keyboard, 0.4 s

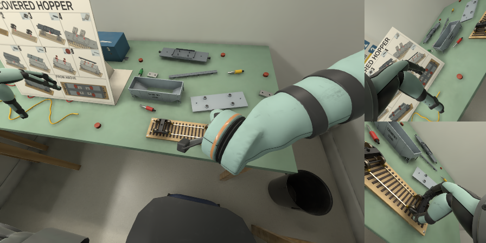R 70 362 167, 2 100 0, 17 0 99, 41, tips 13 11 104, 17 64 105, 4 65 106. L -384 256 220, 0 100 0, -42 0 -91, 81, tips 13 10 103, 18 -89 104, 3 -90 105. Base. Camera 1198, -5 87 49, 100 6 0

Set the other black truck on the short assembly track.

R> d1 f5 w1 x15
